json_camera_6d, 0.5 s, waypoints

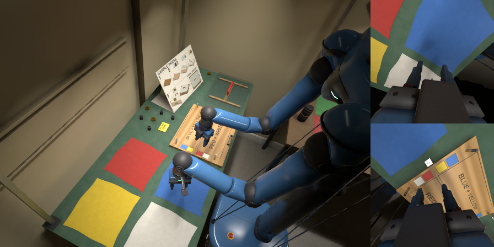R 89 96 1216, -9 64 76, -69 -59 42, 48. L -31 288 1021, -9 65 76, 100 5 7, 48. Base. Camera 1069, 9 -65 -75
{"right": {"position": [0.089, 0.096, 1.216], "rotation": [-0.717, 0.488, -0.497, -0.691, -0.589, 0.418], "gripper": 0.048}, "left": {"position": [-0.031, 0.288, 1.021], "rotation": [-0.009, -0.761, 0.649, 0.996, 0.051, 0.073], "gripper": 0.048}, "base": [0.000, 0.000, 0.000]}

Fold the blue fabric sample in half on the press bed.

{"right": {"position": [0.061, 0.169, 1.169], "rotation": [-0.465, 0.643, -0.609, -0.881, -0.407, 0.242], "gripper": 0.048}, "left": {"position": [-0.023, 0.316, 1.036], "rotation": [0.288, -0.707, 0.645, 0.953, 0.276, -0.123], "gripper": 0.048}, "base": [0.000, 0.000, 0.000]}
